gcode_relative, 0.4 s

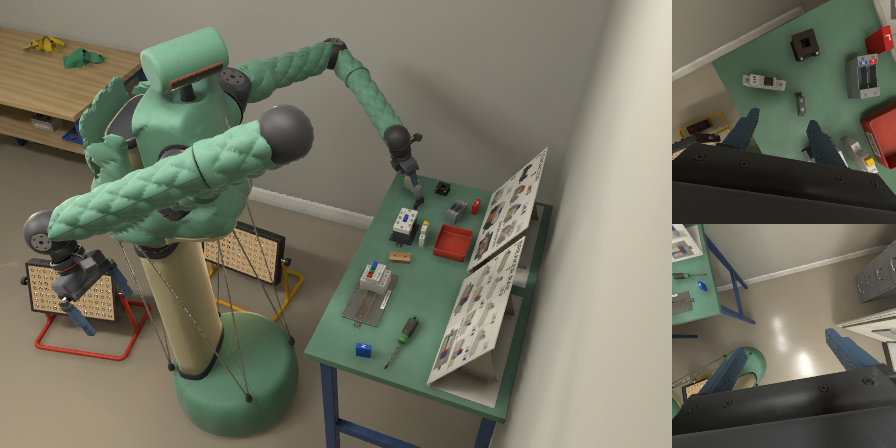R 104 -659 521, 41 -15 -90, -22 -97 6, 110. L 667 358 127, 22 22 -95, 63 -78 -3, 67. Base. Camera 748 -1362 1534, -15 71 -69, 98 18 -3

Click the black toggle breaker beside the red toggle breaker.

T1 G91 G1 X-0.3 Y1.5 Z0.7 A-0.1 B-0.1 C0.0 S110.0
T2 G91 G1 X10.0 Y61.2 Z-20.6 A-1.2 B-1.2 C4.0 S66.9
M100 (base) 0.0 -0.1 0.0
